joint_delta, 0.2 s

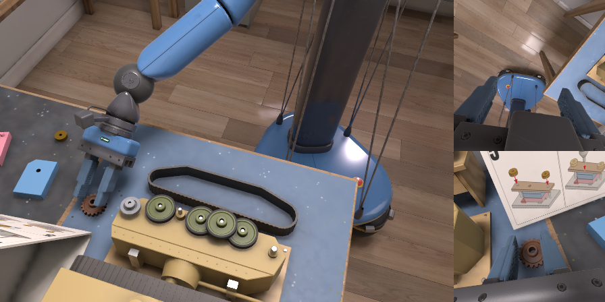R joints 57 15 52 59 -29 107, 469 -644 39, 73 -37 -57, -45 -89 0, 34. L joints -21 48 67 0 -115 21, 638 0 325, 0 0 -100, 0 -100 0, 94. Torso joints 817. Base. Camera 868 -438 684, -61 7 -79, 6 100 4

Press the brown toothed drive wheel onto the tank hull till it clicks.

R499513463539513455495 B500500500
